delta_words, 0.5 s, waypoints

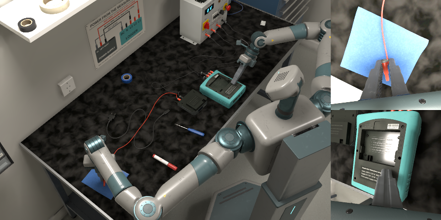R 329 1430 1364, -42 86 -30, 55 50 67, 0. L -315 1463 809, 0 100 0, 100 0 1, 15. Base. Camera 1501, -2 77 63, 100 3 0

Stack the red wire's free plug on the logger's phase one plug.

R down 10 tipaway 0 L right 39 up 87 away 72 ccw 4 close 15 B500500500
